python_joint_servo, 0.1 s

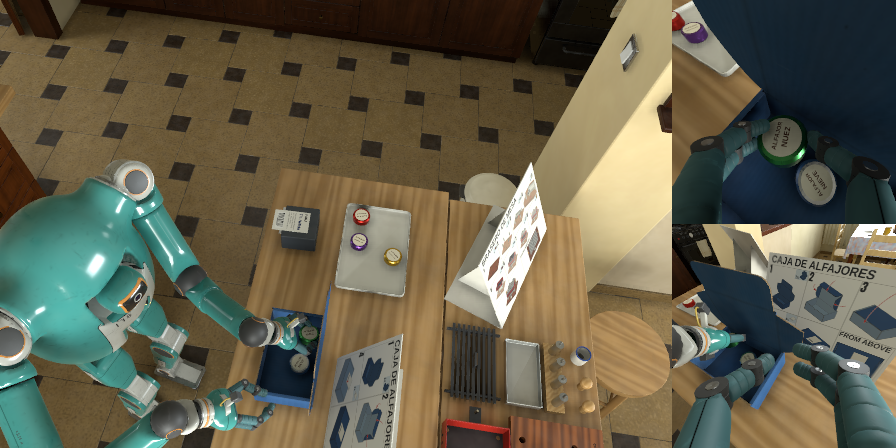R joints 53 47 -26 109 61 -64 99, 567 -92 1047, 58 58 -57, 71 -71 0, 20, tips 0 -19 145, 12 18 146, -12 18 146. L joints 45 -11 -5 82 -41 -100 144, 565 161 871, 41 49 -77, 73 -68 -4, 45, tips 0 33 145, 12 -23 146, -12 -35 147. Torso joints 483. Base. Camera 793 -366 2356, -17 51 -84, 92 39 5
right.servo_j([0.923, 0.813, -0.448, 1.902, 1.067, -1.118, 1.721])
right.gripper.move(0.020)
right.move_thumb(0.000, -0.019, 0.145)
right.move_index(0.012, 0.018, 0.146)
right.move_middle(-0.012, 0.018, 0.146)
left.servo_j([0.789, -0.184, -0.086, 1.439, -0.716, -1.748, 2.522])
left.gripper.move(0.045)
left.move_thumb(0.000, 0.033, 0.145)
left.move_index(0.012, -0.023, 0.146)
left.move_middle(-0.012, -0.035, 0.147)
torso.move(0.483)
base.move(0.000, 0.000, 0.000)

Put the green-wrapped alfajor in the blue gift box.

right.move_thumb(0.000, -0.019, 0.146)
left.servo_j([0.756, -0.187, -0.091, 1.405, -0.716, -1.690, 2.551])
left.gripper.move(0.030)
left.move_thumb(0.000, 0.027, 0.144)
left.move_middle(-0.012, -0.026, 0.146)
